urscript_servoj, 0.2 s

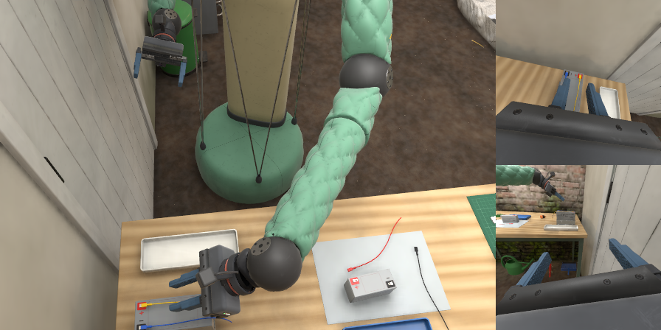R joints -40 23 -20 124 69 17 100, 400 -158 941, 97 25 -7, 26 -92 29, 110. L joints 35 16 -21 69 72 -67 119, 959 114 1004, 31 -77 -57, -93 -37 0, 32. Torso joints 945. Base. Camera 1114 287 1749, -52 -14 -84, -26 97 0
servoj([-0.7030, 0.4073, -0.3496, 2.1710, 1.2060, 0.2892, 1.7401]) # right
rq_move(0) # right
servoj([0.6147, 0.2754, -0.3752, 1.2087, 1.2552, -1.1668, 2.0684]) # left
rq_move(182) # left
set_torso([0.945])
set_base([0.000, 0.000, 0.0000])

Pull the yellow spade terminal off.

servoj([-0.7031, 0.4092, -0.3508, 2.1714, 1.2049, 0.2907, 1.7416]) # right
servoj([0.6258, 0.2577, -0.3866, 1.1791, 1.2414, -1.1553, 2.0624]) # left
